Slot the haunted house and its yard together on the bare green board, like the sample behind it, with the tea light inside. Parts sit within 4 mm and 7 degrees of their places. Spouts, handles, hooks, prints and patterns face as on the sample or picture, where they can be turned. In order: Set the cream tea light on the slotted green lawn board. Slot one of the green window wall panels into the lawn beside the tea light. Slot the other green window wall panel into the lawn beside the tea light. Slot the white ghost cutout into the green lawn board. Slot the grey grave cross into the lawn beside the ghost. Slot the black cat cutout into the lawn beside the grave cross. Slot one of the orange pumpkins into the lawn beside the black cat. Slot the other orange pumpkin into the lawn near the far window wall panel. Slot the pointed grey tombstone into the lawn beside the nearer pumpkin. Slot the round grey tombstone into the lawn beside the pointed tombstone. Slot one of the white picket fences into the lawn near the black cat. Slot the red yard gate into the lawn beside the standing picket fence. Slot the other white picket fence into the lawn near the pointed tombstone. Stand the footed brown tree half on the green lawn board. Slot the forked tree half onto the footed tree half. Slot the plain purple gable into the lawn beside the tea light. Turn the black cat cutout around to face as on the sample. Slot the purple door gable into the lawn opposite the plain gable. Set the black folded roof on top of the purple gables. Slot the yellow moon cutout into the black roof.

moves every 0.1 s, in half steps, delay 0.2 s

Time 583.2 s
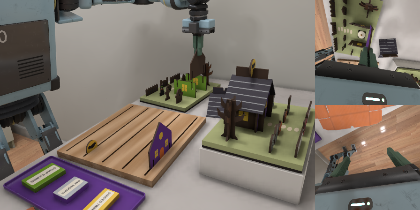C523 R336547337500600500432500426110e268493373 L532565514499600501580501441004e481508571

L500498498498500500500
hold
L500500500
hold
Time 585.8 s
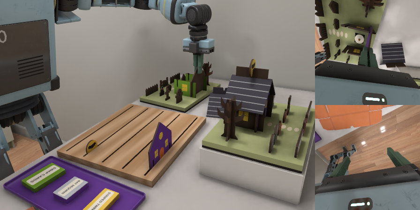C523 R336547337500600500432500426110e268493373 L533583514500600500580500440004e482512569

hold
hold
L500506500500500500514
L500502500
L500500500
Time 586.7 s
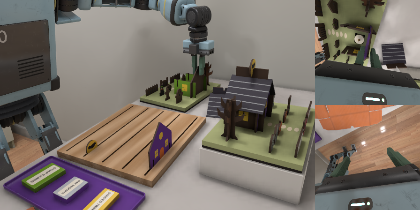C523 R336547337500600500432500426110e268493373 L533584514500600500580500440018e482512569

L500480500
L498456500500500500504
L486436500
L468432500
L438458499500502500500
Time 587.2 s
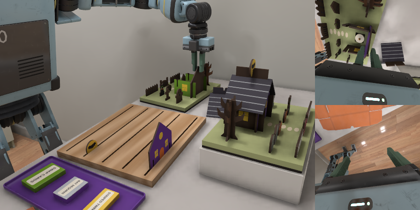C523 R336547337500600500432500426110e268493373 L533579514500600500580500440022e482511570

L411492500
L401516501500502502500
L403530501
L409546502
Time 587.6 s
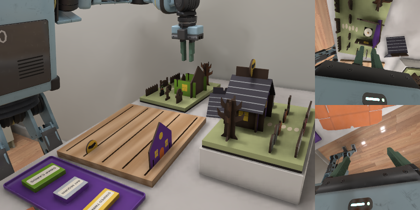C523 R336547337500600500432500426110e268493373 L520570514500600500580500440022e476507577

L421556501
L446558500
L472554501
L488544501
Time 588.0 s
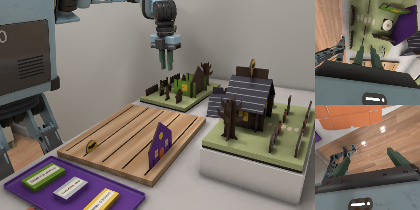C523 R336547337500600500432500426110e268493373 L500579514500600500579500439022e471505583

L498530500500502500500
L500516500
hold
hold
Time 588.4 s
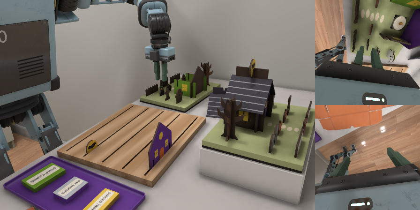C523 R336547337500600500432500426110e268493373 L496589514499600500579500439022e472507583

hold
L502512498
L502526498
L500536500
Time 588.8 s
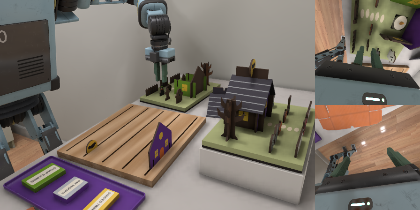C523 R336547337500600500432500426110e268493373 L496590514500600500579500439022e472507582

L500536500
L500532500
L500524500
L500514502
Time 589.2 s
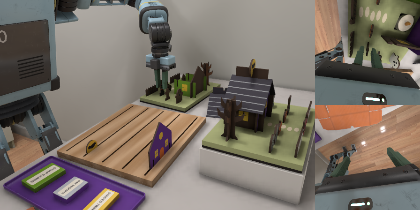C523 R336547337500600500432500426110e268493373 L496597514499600500579500439022e474509581

hold
hold
L498500498500500500478
hold
L500500500
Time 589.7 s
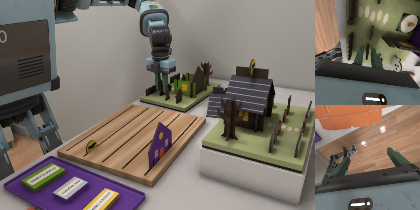C523 R336547337500600500432500426110e268493373 L496600514499600500579500439022e474510580

hold
hold
hold
L500492500
L500486500
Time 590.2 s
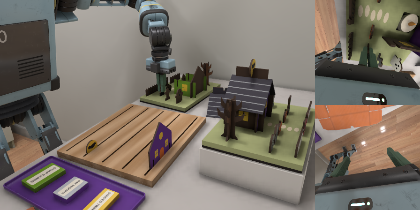C523 R336547337500600500432500426110e268493373 L496600514499600500579500439004e474510580

L500488500
hold
hold
hold
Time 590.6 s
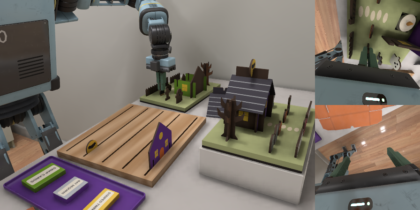C523 R336547337500600500432500426110e268493373 L496598514499600500579500439004e474509580

L500476500500506500500
L500454500500518500500
L500450500500542500500
L500458500500564500500
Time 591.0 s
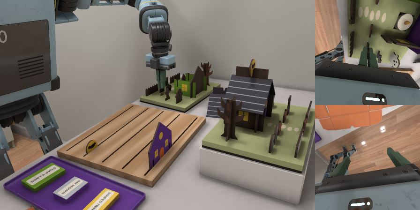C523 R336547337500600500432500426110e268493373 L496594514500600500577500436004e473509581

L502468500500576500500
L500476500500578500500
L500482500502576500500
L500486500502576500500
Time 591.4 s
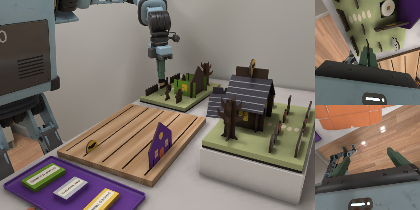C523 R336547337500600500432500426110e268493373 L496586514500600499537500407004e471506583

L500490500500574500500
L500490500500572500500
L500492500500572500500
L500494500500570500500
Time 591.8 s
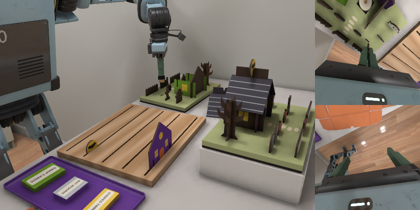C523 R336547337500600500432500426110e268493373 L496583514500600500481500402004e471505583

L500496500500570500500
L500496500500570500500
L500498500500568500500
L500500500500566500500
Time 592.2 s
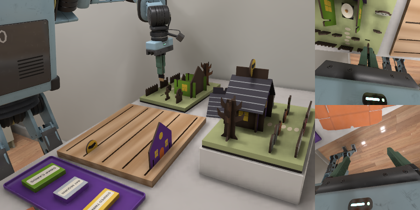C523 R336547337500600500432500426110e268493373 L496581514500600500433500426004e471504584

L500502500500568500500
L500502500500568500500
L500504500500566500500
L500506500500566500500
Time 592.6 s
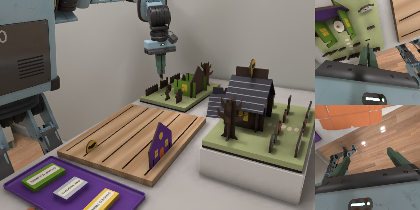C523 R336547337500600500432500426110e268493373 L496582514500600500405500469004e471504584

L500508500500566500500
L500510500500564500500
L500514500500560500500
L500520502500558500500
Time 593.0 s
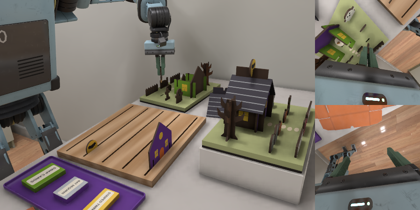C523 R336547337500600500432500426110e268493373 L496583514499600500402499518004e471504584

L500530502500548500500
L500536500500536500500
L500534500500520500500
L500528500
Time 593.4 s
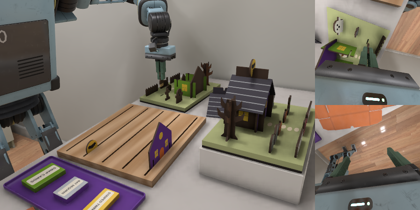C523 R336547337500600500432500426110e268493373 L496588514499600500416499555004e472506583

L500522500
L500516500500500500500
L500508500
hold
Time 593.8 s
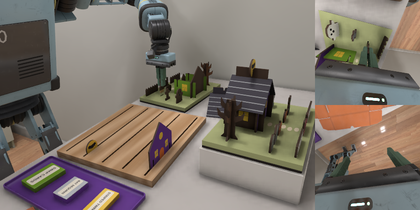C523 R336547337500600500432500426110e268493373 L496594514499600500420500560004e473508581

L500500500
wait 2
L500508500
L500518500
L500520500
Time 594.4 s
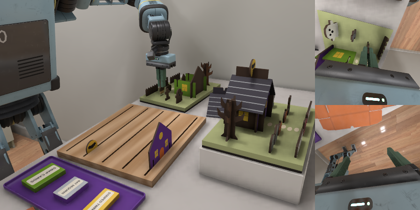C523 R336547337500600500432500426110e268493373 L496595514499600500420499560004e473508581

L500518500
L500518500
L500518500
L500512500
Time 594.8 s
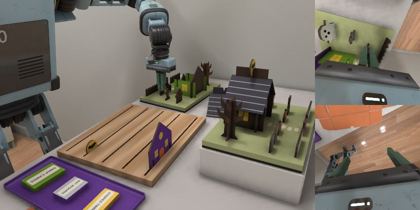C523 R336547337500600500432500426110e268493373 L496599514499600500420499560004e474510580

hold
hold
L500506500500502500514
L500502500
L500502500500500500500
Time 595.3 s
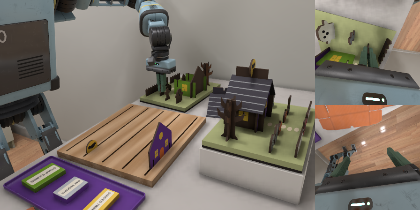C523 R336547337500600500432500426110e268493373 L496600514499600500420500559004e474510580

hold
hold
L500478500
L500454498
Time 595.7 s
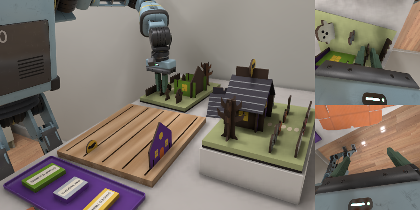C523 R336547337500600500432500426110e268493373 L496600514499600500420500560018e474510580

L500432484
L500422468500498500509
L499432439
L497448415500498500500
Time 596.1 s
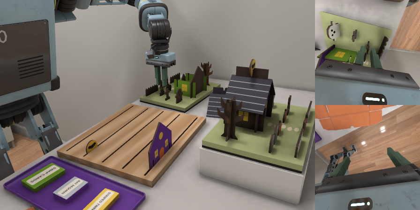C523 R336547337500600500432500426110e268493373 L496591513499600500420500560018e473508581

L499460401500496500500
L499466399500496502500
L497472399500496502500e546540409
L497474397500496500500e543532402
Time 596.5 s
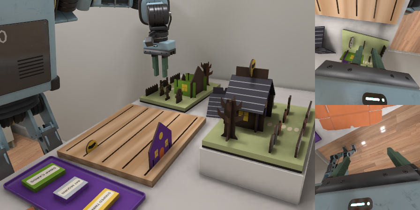C523 R336547337500600500432500426110e268493373 L496578496500600499419500558027e480514572

L498476395500496498500e538528398
L497480397500496500500e530524397
L497482397500496500500e524516396
L497484397
